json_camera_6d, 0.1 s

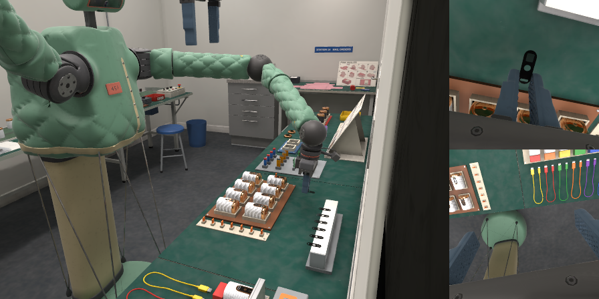R -43 -229 683, 3 94 33, -33 32 -89, 110. L 290 139 1193, -3 93 35, -41 31 -86, 13. Camera 624, -3 -94 -33
{"right": {"position": [-0.043, -0.229, 0.683], "rotation": [0.942, 0.084, -0.325, -0.334, 0.324, -0.885], "gripper": 0.110}, "left": {"position": [0.290, 0.139, 1.193], "rotation": [0.913, 0.173, -0.369, -0.406, 0.312, -0.859], "gripper": 0.013}}

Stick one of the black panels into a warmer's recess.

{"right": {"position": [-0.044, -0.229, 0.683], "rotation": [0.942, 0.085, -0.324, -0.334, 0.324, -0.885], "gripper": 0.110}, "left": {"position": [0.259, 0.126, 1.232], "rotation": [0.912, 0.207, -0.355, -0.406, 0.317, -0.857], "gripper": 0.009}}
